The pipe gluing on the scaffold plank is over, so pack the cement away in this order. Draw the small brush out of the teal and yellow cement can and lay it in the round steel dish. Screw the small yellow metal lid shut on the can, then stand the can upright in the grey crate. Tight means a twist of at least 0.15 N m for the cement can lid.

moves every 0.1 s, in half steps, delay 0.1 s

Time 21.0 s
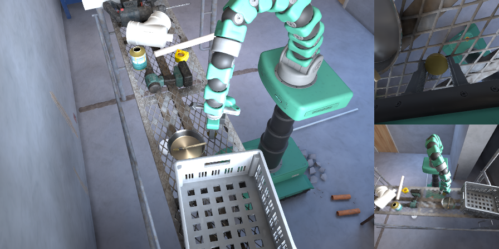C554 R524764430500600500514500599042e538650463

R497478505500500500490
R492456509
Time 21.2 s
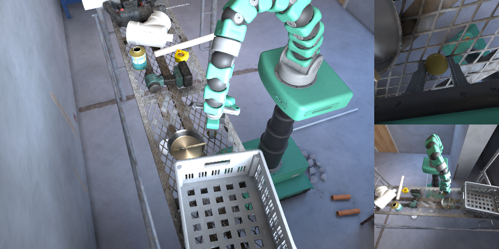C554 R523762431500600500514500599042e538649465

R486430517
R481410527
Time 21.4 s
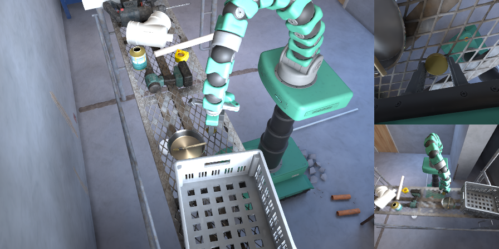C554 R522756432500600500514500599042e540645469

R471404540500504500500
R463412552502506499500
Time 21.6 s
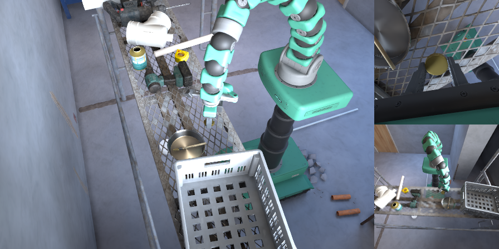C554 R519745436500600499515501599042e542640476

R450426562502508499500
R441440573501510502500
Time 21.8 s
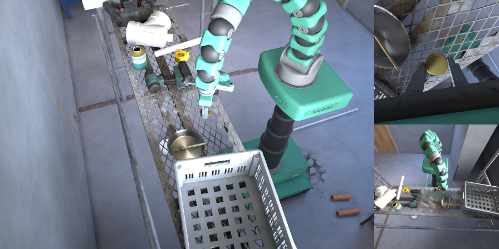C554 R514737443500600499518501598042e542637483

R439462582503512500500
R434474586503514500500
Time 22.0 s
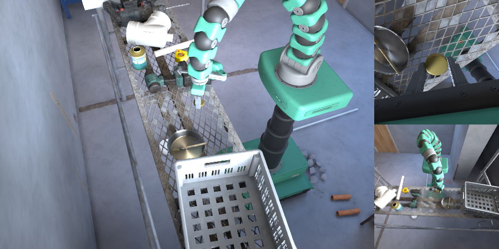C554 R507733451500600499522501597042e541636490

R432486588503516500500
R431490589501516502500
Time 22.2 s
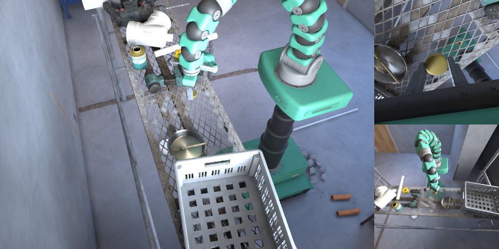C554 R500731460501600499528501596042e540637495

R432492590503516503500
R432494590503516503500
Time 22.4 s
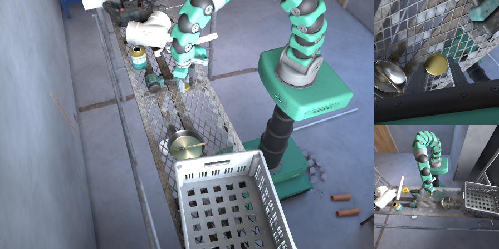C554 R492730470501600499534501594042e538638499

R432494588503516500500
R430492587501516502500
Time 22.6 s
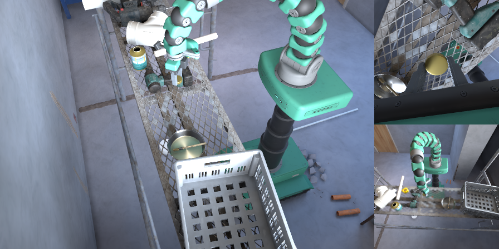C554 R485730479501600499539501592042e535640502

R431492589503514503500
R433492592504514502500e462510498
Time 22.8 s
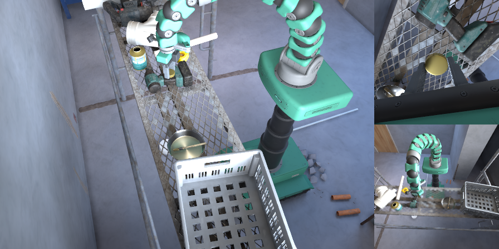C554 R478729488501600498544501590042e531641503

R434492583504516502500e455512490
R436494579504514502500
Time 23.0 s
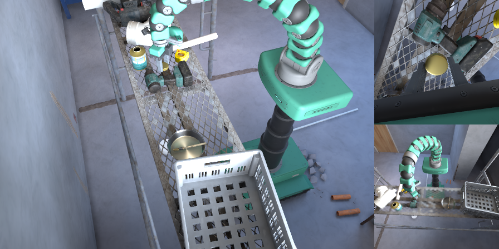C554 R471729497501600499549501587042e527643502

R439494577501514502500e448528491
R440494578501514502500e444528502
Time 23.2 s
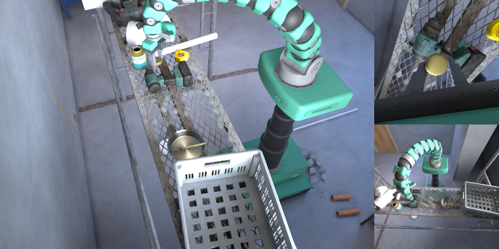C554 R464728505501600499553501585042e521645501

R439498580501514502500e438534513
R440498578501514502500e437538524
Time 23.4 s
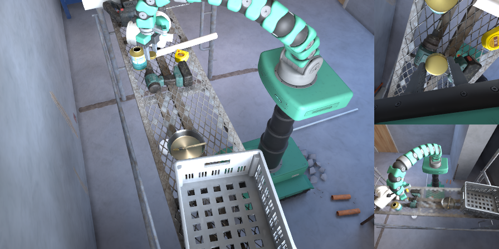C554 R457727514501600499558500582042e514649502

R439500577501514502500e436544535
R444510573501512502500e441552544
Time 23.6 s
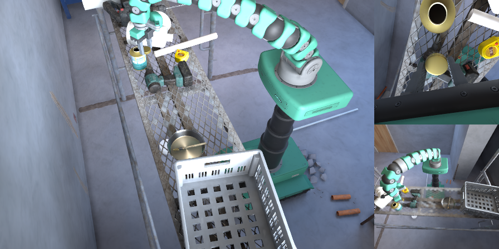C554 R451727522501600500562500578042e507654505

R449516566501510502500e446562548
R461518553498508501500e460558549
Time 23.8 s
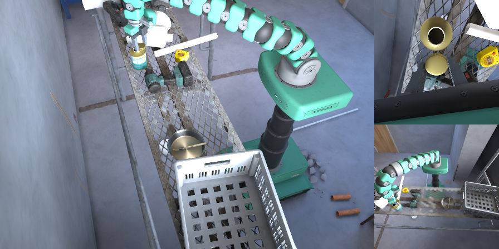C554 R445729529501600500565499576042e501661510

R471518540498506501500e472548544
R485512523e486528527
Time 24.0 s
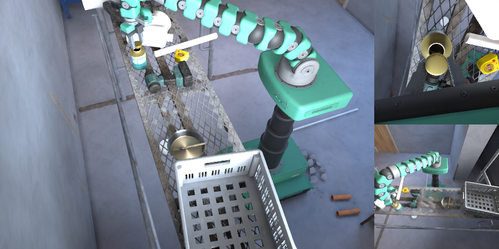C554 R441731534501600500567500574042e498666514

hold
hold
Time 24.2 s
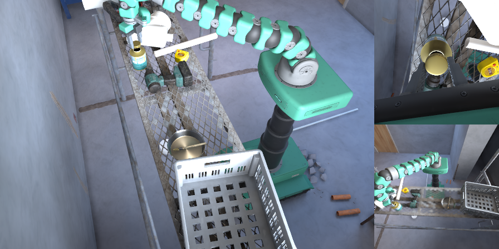C554 R440732535500600500567500574042e497668516

hold
hold
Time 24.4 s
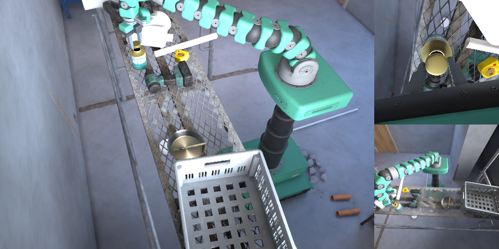C554 R440732535500600500567500574042e497667516

hold
hold
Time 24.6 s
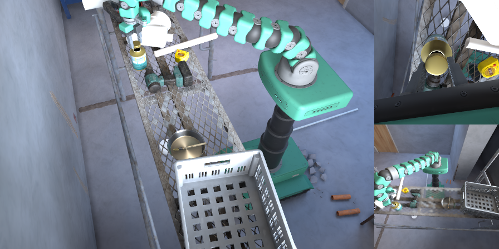C554 R440732535500600500567500574042e497667516

R503498500
hold
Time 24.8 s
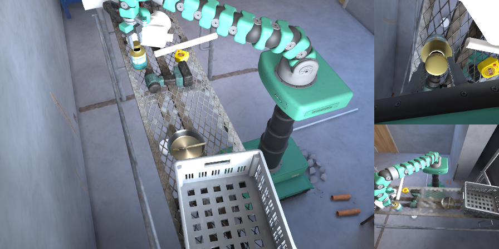C554 R441732535500600500567500574042e497667516

R503496500
hold
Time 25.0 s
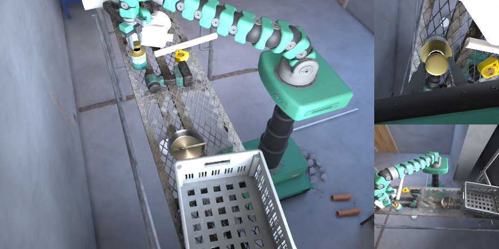C554 R441732535500600500567500574042e497667516

hold
R500502500
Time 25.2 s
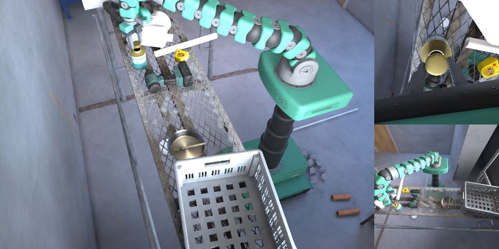C554 R441732535500600500567500574042e497667516

R500514500
R502522499
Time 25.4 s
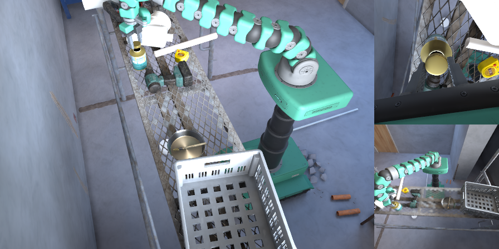C554 R440733535500600500567500574042e497668516

R503522500
R502514499
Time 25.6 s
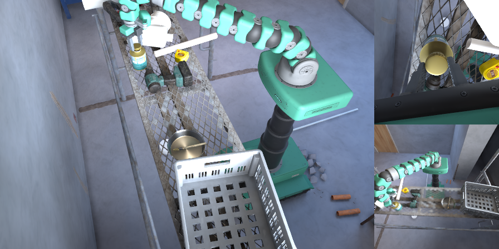C554 R441736535500600500567500574042e497668516

R500508500
R502504499500508500500
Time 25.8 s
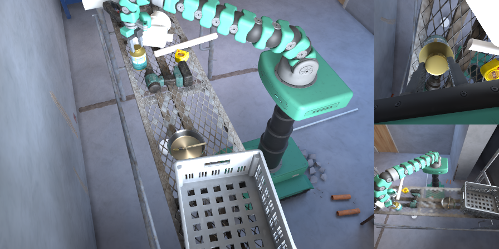C554 R440737535500600500567500574042e497668516

R503504500500526500500
R501504502500540500500
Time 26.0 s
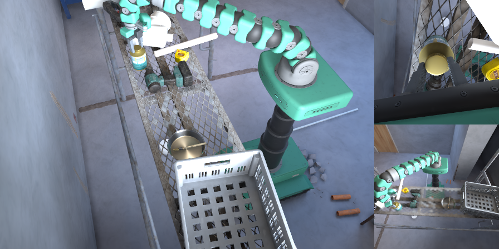C554 R441738535500600500573500568042e497669515

R501504502501546502500
R501504502501540502500
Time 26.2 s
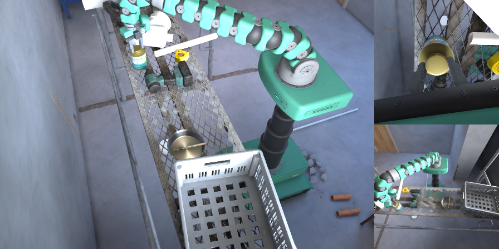C554 R441738534500600500584500555042e497670514

R501504502500522500500
hold
